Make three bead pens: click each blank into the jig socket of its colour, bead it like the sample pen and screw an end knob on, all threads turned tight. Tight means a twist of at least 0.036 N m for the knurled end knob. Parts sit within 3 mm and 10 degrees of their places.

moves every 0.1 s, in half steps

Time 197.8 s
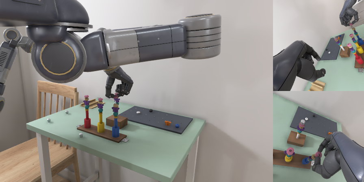C514 R480556431482598502571511570005t517531606i518559608m507544565r490542558l479541553e533497364 L414536475544590504410544493014t515473625i515432626m506456574r490460566l478461560e346569448

R502520501477500516500e502512499
R500522500488500509500l500500501e501514504
R499524498
R499518498
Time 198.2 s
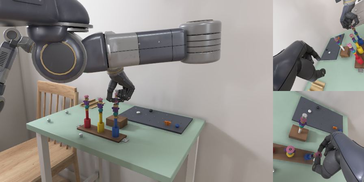C514 R480561431476597494570522568005t517531606i518559608m507544566r490541559l478541554e534499364 L414536475544590504410544493014t515473625i515432626m506456574r490460566l478461560e346569448

R499508498
hold
hold
Ri500499500
Rt500500501i500499500
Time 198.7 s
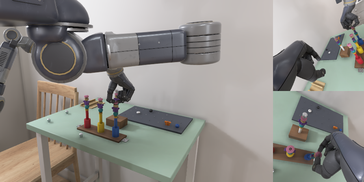C514 R480561431476597494570521568005t517531606i518559608m507544566r490541559l478541554e534500365 L414536475544590504410544493014t515473625i515432626m506456574r490460566l478461560e346569448

Rt500498500i500501500
Rt500497500i500503500
Rt500495501i500505500
Rt500496500i499507500m500500502r500500502l500500501
